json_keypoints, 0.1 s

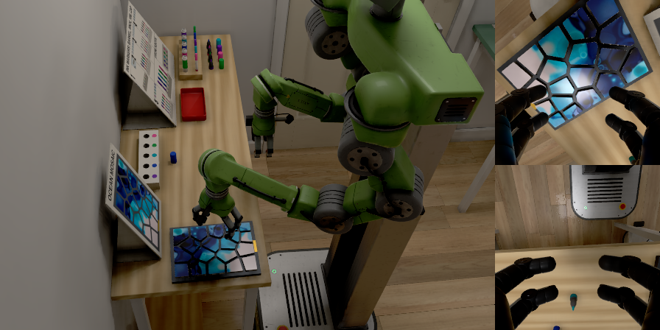R 235 -190 135, 0 0 -100, 1 100 0, 43, tips 18 -30 131, 18 30 131, -18 30 131, -18 -30 131. L 389 79 112, 1 -1 -100, 83 -56 1, 72, tips 19 44 146, 18 -44 145, -18 -44 145, -18 43 145. Base. Camera 430 900 1302, -9 -65 -75, -99 9 4
{"right": {"points": [234.7, -190.1, 254.5, 234.7, -221.4, 134.5, 235.1, -158.0, 134.6], "thumb": [18.0, -29.6, 130.9], "index": [18.4, 29.7, 130.6], "middle": [-18.4, 29.7, 130.6], "ring": [-18.4, -30.1, 130.9]}, "left": {"points": [388.0, 80.1, 232.3, 426.5, 53.5, 112.7, 350.8, 105.1, 111.9], "thumb": [18.7, 43.8, 145.6], "index": [18.4, -43.9, 145.1], "middle": [-18.4, -43.6, 145.2], "ring": [-18.4, 43.4, 145.1]}, "base": [0.0, 0.0, 0.000]}

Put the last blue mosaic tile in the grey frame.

{"right": {"points": [234.4, -189.8, 254.7, 234.5, -221.3, 134.7, 234.9, -158.0, 134.8], "index": [18.4, 30.0, 130.5], "middle": [-18.4, 29.8, 130.5], "ring": [-18.4, -30.7, 130.8]}, "left": {"points": [357.1, 91.5, 258.0, 396.2, 64.2, 138.1, 318.0, 117.6, 137.9], "thumb": [18.7, 45.0, 146.0], "index": [18.4, -45.7, 146.3], "middle": [-18.4, -45.5, 146.3], "ring": [-18.4, 45.0, 146.3]}}
